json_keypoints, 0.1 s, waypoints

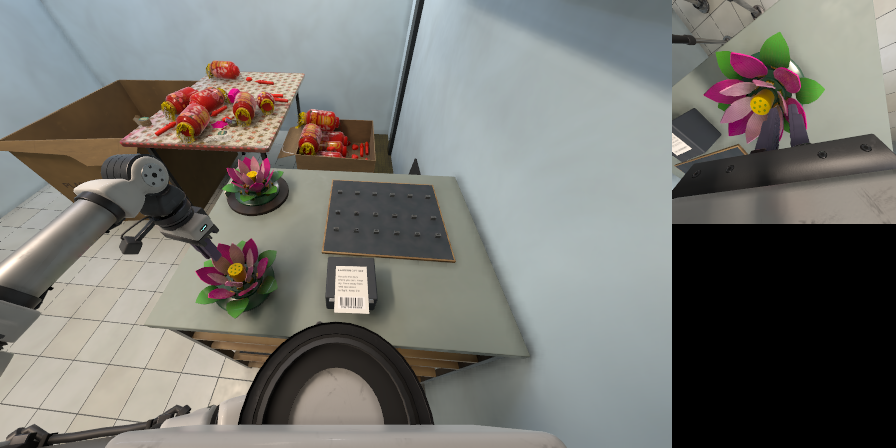R 531 293 123, -5 -14 -99, 33 93 -15, 14. Base. Head 0 50. Camera 247 0 572, 64 0 -77, 0 -100 0
{"arm": {"points": [537.0, 309.7, 241.2, 525.3, 277.1, 125.1, 536.4, 308.9, 120.0]}, "base": [0.0, 0.0, 0.000], "head": [0.000, 0.874]}

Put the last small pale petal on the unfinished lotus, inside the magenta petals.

{"arm": {"points": [532.0, 308.6, 279.7, 513.9, 257.4, 166.6, 538.1, 326.4, 155.6]}, "base": [0.1, -0.4, 0.000], "head": [-0.003, 0.872]}
